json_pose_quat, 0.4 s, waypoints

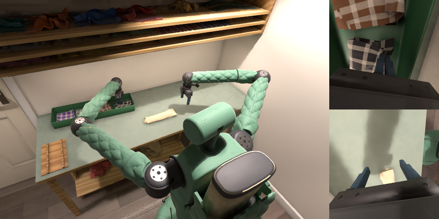R 646 -269 127, 0 0 -100, -100 2 0, 84. L 949 198 21, 0 1 -100, 96 -29 0, 5. Base. Camera -263 420 1045, 64 -36 -68, -45 -89 4
{"right": {"position": [0.646, -0.269, 0.127], "rotation": [0.003, 0.702, -0.712, 0.000], "gripper": 0.084}, "left": {"position": [0.949, 0.198, 0.021], "rotation": [0.001, -0.803, -0.596, -0.004], "gripper": 0.005}, "base": [0.000, 0.000, 0.000]}

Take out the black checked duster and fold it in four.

{"left": {"position": [0.948, 0.198, 0.020], "rotation": [-0.002, -0.803, -0.596, -0.002], "gripper": 0.000}}
